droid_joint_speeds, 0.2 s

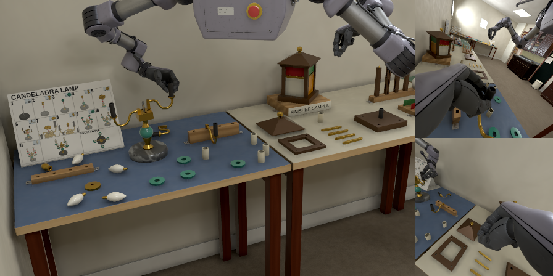R joints 4 47 129 83 -83 -6, 395 -256 376, -21 25 -94, 66 75 5, 0, tips 15 41 124, 21 51 125, 5 49 125, -12 41 60, -27 39 55. L joints -31 71 97 136 -77 -51, 190 370 260, -61 -57 -55, -65 76 -6, 11, tips 15 -34 124, 22 -61 125, 5 -59 125, -12 -43 56, -28 -40 50. Torso joints 710. Base. Camera -1467 -411 831, 86 33 -40, 34 -94 -5

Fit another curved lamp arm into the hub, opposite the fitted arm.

[0.00, 0.00, 0.00, 0.00, 0.00, 0.00, 1.00, 0.000, 0.000, 0.000, 0.000, 0.000, 0.000, 0.000, 0.000, 0.000, 0.000, 0.000, 0.000, 0.000, 0.000, 0.000, -0.04, 0.03, -0.02, 0.06, 0.04, -0.04, 1.00, 0.000, 0.000, 0.000, 0.000, 0.000, 0.000, 0.000, 0.000, 0.000, 0.000, 0.000, 0.000, 0.000, 0.000, 0.000, 0.000, 0.000, 0.000, 0.00]
